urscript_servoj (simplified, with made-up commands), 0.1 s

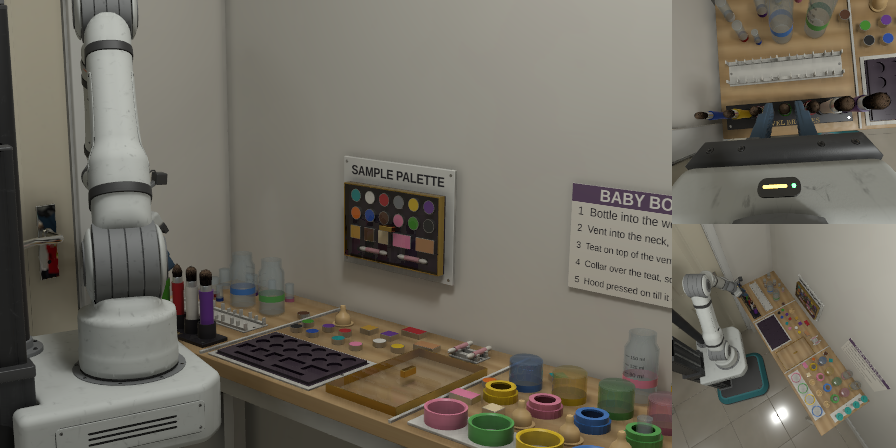R joints -76 22 125 -62 31 114, 270 438 132, 50 15 -85, 28 -96 0, 31. Torso joints 527. Base. Camera -371 -1378 613, 48 85 -21, 87 -50 0
servoj([-1.3325, 0.3849, 2.1871, -1.0867, 0.5373, 1.9949])
rq_move(184)
set_torso([0.527])
set_base([0.000, 0.000, 0.0000])

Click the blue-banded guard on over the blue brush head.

servoj([-1.2816, 0.3762, 2.0891, -0.8996, 0.5761, 1.7670])
